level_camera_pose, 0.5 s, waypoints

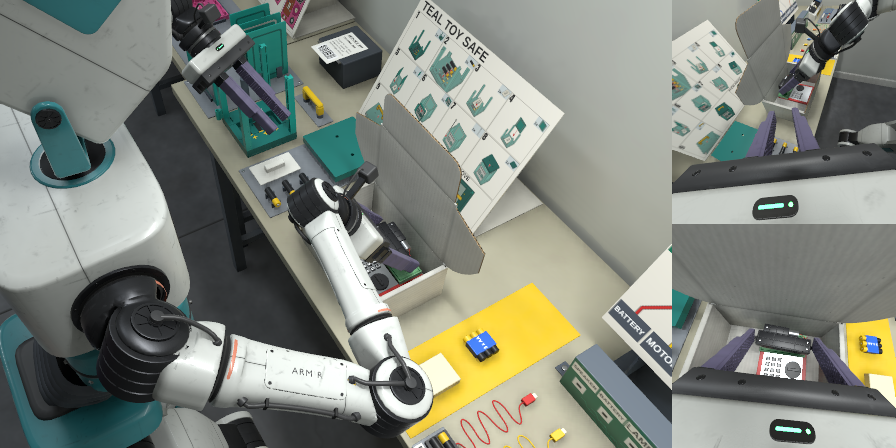R 107 914 684, 53 79 31, 51 0 -86, 107. L -102 758 837, 67 61 -41, -52 0 -86, 30. Base. Camera 1770, 0 78 62, 100 -1 0
R527729421553579531551500414107 L474690459567561459448500414030 B500500500

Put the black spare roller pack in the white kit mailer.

R527737421553579532551500414119 L474690459567561459448500415030
